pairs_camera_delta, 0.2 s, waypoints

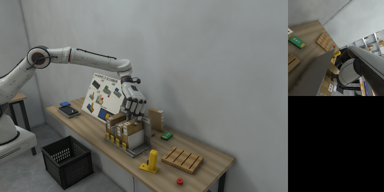R -60 126 1064, -21 98 8, 66 20 -72, 16, tips 21 42 176, 22 94 178, 9 64 89, -14 61 79, -31 60 72. Base. Camera 643, -3 -94 -35

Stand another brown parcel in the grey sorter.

position x=+1 y=+7 z=+3 rotation rx=+0.3 ry=+0.1 rz=-0.3 grip=-16 thumb thumb_x=+1 thumb_y=+14 thumb_z=-3 index index_x=+2 index_y=-14 index_z=-4 middle middle_x=+0 middle_y=+0 middle_z=+0 ring ring_x=+0 ring_y=+0 ring_z=+0 little little_x=+1 little_y=+0 little_z=+0
